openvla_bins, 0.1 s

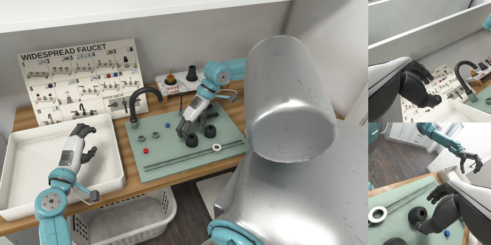R 32 33 891, -1 72 69, -78 43 -46, 60, tips 15 9 124, 21 84 125, 4 85 125. L -275 54 751, 14 -20 97, 7 98 20, 40, tips 15 -19 124, 21 -75 125, 4 -74 125. Base. Camera 709, 2 -73 -69

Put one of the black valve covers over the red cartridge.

128 133 133 128 128 128 160 128 128 128 128 128 128 128 128 128 128 128 128 128 128 128 107 128 128 128 128 128 128 128 128 128 128 128 128
